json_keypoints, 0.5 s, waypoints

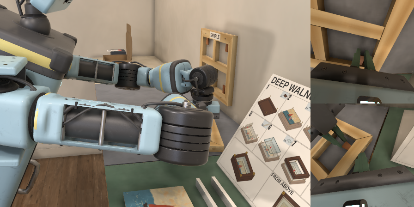R 558 41 18, 61 39 -69, 52 -85 -1, 0. L 584 130 17, 0 0 -100, 97 -25 0, 13. Base. Camera 232 -833 459, 19 93 -30, 98 -20 1
{"right": {"points": [483.8, -5.1, 100.7, 552.3, 49.6, 18.1, 562.8, 32.6, 17.9]}, "left": {"points": [583.6, 129.6, 137.5, 599.6, 125.7, 17.5, 568.1, 133.8, 17.4]}, "base": [0.0, 0.0, 0.000]}

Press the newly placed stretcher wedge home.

{"right": {"points": [483.7, -4.3, 100.5, 551.7, 51.1, 18.0, 562.4, 34.2, 17.8]}, "left": {"points": [583.0, 128.0, 138.0, 598.8, 122.1, 18.1, 567.4, 130.2, 17.9]}, "base": [0.0, 0.3, 0.000]}
